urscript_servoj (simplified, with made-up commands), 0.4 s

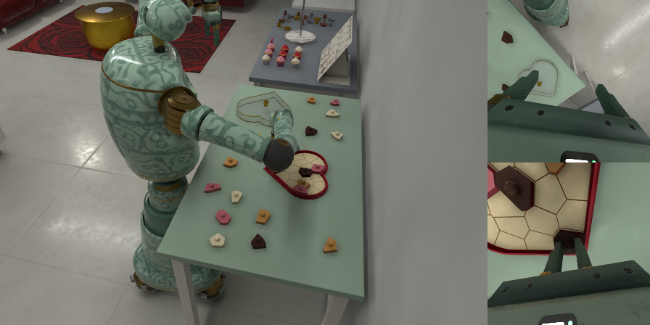R joints 83 51 -99 114 -132 92 101, 411 -226 902, -1 -1 -100, -89 -45 1, 24. L joints 169 60 -137 123 164 -113 86, 334 300 1220, 0 0 -100, 0 100 0, 110. Torso joints 358. Base. Camera -114 -1129 1842, 29 68 -67, 92 -38 1
right: servoj([1.4537, 0.8892, -1.7236, 1.9864, -2.3080, 1.6045, 1.7603])
right: rq_move(200)
left: servoj([2.9521, 1.0447, -2.3851, 2.1403, 2.8552, -1.9702, 1.5047])
left: rq_move(0)
set_torso([0.358])
set_base([0.000, 0.000, 0.0000])

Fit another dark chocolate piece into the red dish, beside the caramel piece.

right: servoj([1.5007, 0.9162, -1.7080, 2.0272, -2.2841, 1.6544, 1.7401])
